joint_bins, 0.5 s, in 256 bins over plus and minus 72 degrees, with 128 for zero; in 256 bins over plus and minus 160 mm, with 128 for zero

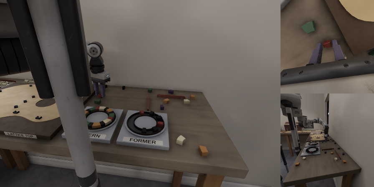R joints -39 101 104 134 91 72 121, 550 -151 883, 0 0 -100, 58 81 0, 30. Torso joints 673. Base. Camera -157 -253 1220, 89 -14 -44, -14 -99 2

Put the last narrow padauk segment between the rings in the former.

128 129 126 129 126 129 128 1 128 128 128 128
